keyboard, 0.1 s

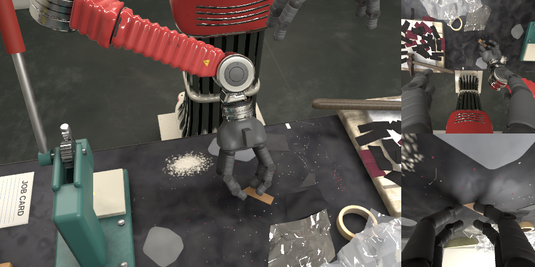R 88 657 432, 15 84 -52, 96 0 27, 19, tips 18 -18 146, 18 17 146, -18 17 147, -18 -17 147. L 184 335 527, 0 100 0, -98 0 -18, 126, tips 18 74 147, 18 -74 147, -18 -74 147, -18 74 147. Camera 682, -1 75 66, 100 1 0

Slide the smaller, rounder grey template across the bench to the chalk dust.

R> a2 f1 s3
